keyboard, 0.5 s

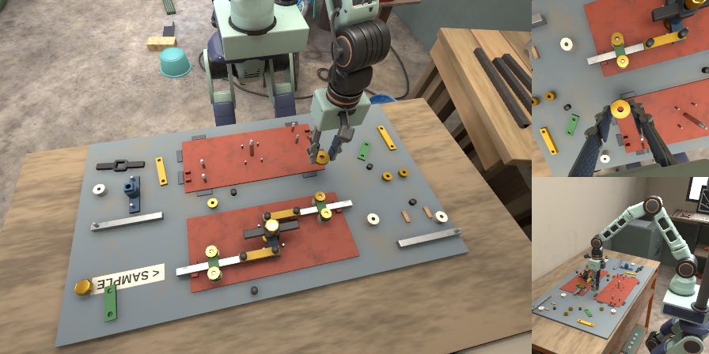R 154 520 386, 1 100 0, -98 0 -22, 39. Base. Camera 615, 2 85 52, 100 -2 0

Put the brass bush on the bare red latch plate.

> a132 r24 w37 x12
